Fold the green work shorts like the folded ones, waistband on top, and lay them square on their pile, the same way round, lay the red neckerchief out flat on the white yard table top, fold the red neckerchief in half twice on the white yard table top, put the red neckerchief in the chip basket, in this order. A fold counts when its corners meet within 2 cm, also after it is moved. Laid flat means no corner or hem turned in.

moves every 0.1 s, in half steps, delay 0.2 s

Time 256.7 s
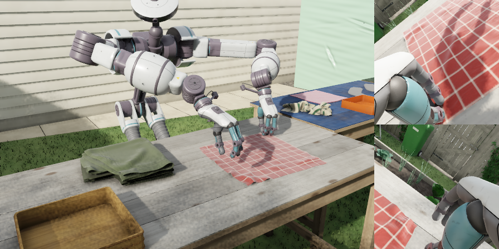C519 R532614517513598484560479422045t521525654i530590655m505591655e404532579 L589638622493599512464486592004t521454653i530430655m506430654e618559749

L502502501
Li499500499
hold
L500502500
hold
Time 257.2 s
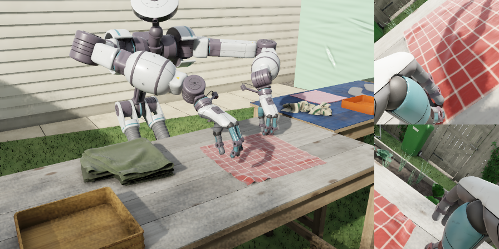C519 R532615517513598484560479422045t521525654i530590655m505591655e404532579 L590638622493599513464486592004t521454653i529430654m506430654e618559750

R500500507500502503500t500502500 L500494500t500505500i501495500m500495500
R498500520502504504500t500507499i500497500m500498500 L500484500498500499500t500508500i501490500m499490500
R499500539504506505500t500502500i500499500 L502470497495500497500t500511500i501488500m500488500
R497502552505508506500t500504499i500498499e508480503 L505458493493500495500t500511500i500489500m500489500
R499502556507508507500t500499500i500499500m500499500e512478504 L509452484491500496500t500511500i500490500m500490500
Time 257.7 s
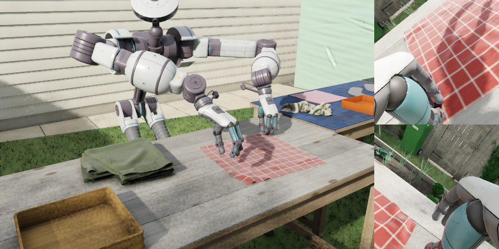C519 R532615518512598484559481422043t521527653i530590655m505591655e404532579 L590637622493599512464486592012t521458653i530426654m506425654e618559750

R500504549505506506500t500499500 L516454470491502496500m500494500
R498508540507506505500i500500501 L523462457493502495500
R498508533505504503500 L524466449495502497500e500486468
R498508530505504503500 L524472446495502497500e500488466
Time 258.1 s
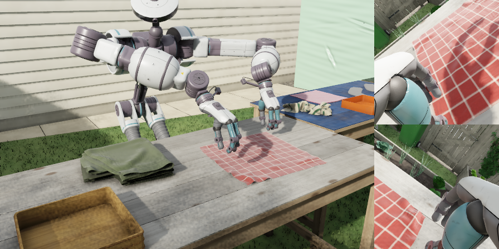C519 R532615529507599488556486418039t521529653i530588654m506589655e405529580 L592628619496600507464492593038t521471653i530413654m506413654e618557751

R498508533503504502500 L524474446492502497500e499494467
R497508535506504502500 L525478447492504497500e498496464
R498506538 L527484445493504495500
R497506539505500503500 L524490441493504495500
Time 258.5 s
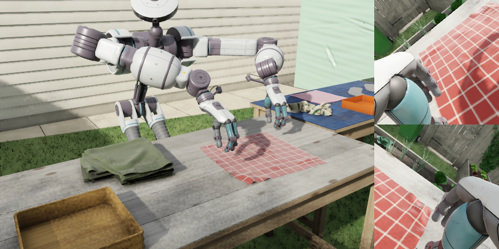C519 R531617535505599490553489416040t521528653i530588655m506589655e406528580 L597622608498600503465497594040t521472653i530411654m506412654e618555744

R497504539503500502500 L523494440493502495500
R498504538503500502500e502494501 L522496445495502497500
R497504532503500502500e502494501 L520498451495502497500
R499502526e502494501 L516498460
